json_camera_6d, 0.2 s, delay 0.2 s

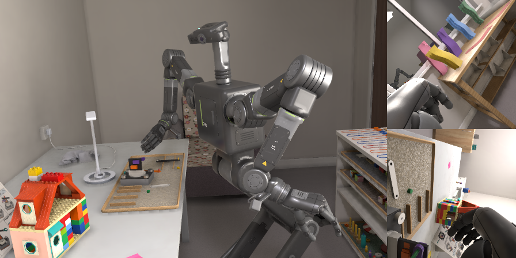R -237 96 1843, -76 64 -10, 25 16 -95, 54, tips 15 13 124, 21 81 125, 4 81 125, -12 82 121, -28 84 110. L 340 274 980, 50 86 13, -73 34 59, 35, tips 15 -12 124, 15 -81 125, 7 -44 74, -10 -41 66, -22 -39 60. Base. Camera 696, -7 -97 -24
{"right": {"position": [-0.237, 0.096, 1.843], "rotation": [0.593, 0.754, 0.284, 0.253, 0.160, -0.954], "gripper": 0.054, "thumb": [0.015, 0.013, 0.124], "index": [0.021, 0.081, 0.125], "middle": [0.004, 0.081, 0.125], "ring": [-0.012, 0.082, 0.121], "little": [-0.028, 0.084, 0.110]}, "left": {"position": [0.340, 0.274, 0.980], "rotation": [-0.460, 0.386, -0.800, -0.734, 0.342, 0.587], "gripper": 0.035, "thumb": [0.015, -0.012, 0.124], "index": [0.015, -0.081, 0.125], "middle": [0.007, -0.044, 0.074], "ring": [-0.010, -0.041, 0.066], "little": [-0.022, -0.039, 0.060]}, "base": [0.000, 0.000, 0.000]}

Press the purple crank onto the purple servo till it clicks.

{"right": {"position": [-0.250, 0.103, 1.836], "rotation": [0.776, 0.614, 0.143, 0.041, 0.178, -0.983], "gripper": 0.054, "thumb": [0.015, 0.013, 0.124], "index": [0.021, 0.081, 0.125], "middle": [0.004, 0.082, 0.125], "ring": [-0.013, 0.082, 0.121], "little": [-0.027, 0.084, 0.110]}, "left": {"position": [0.340, 0.274, 0.980], "rotation": [-0.460, 0.387, -0.800, -0.734, 0.342, 0.587], "gripper": 0.035, "thumb": [0.015, -0.012, 0.124], "index": [0.015, -0.081, 0.125], "middle": [0.006, -0.044, 0.073], "ring": [-0.010, -0.041, 0.065], "little": [-0.021, -0.039, 0.060]}, "base": [0.000, 0.000, 0.000]}
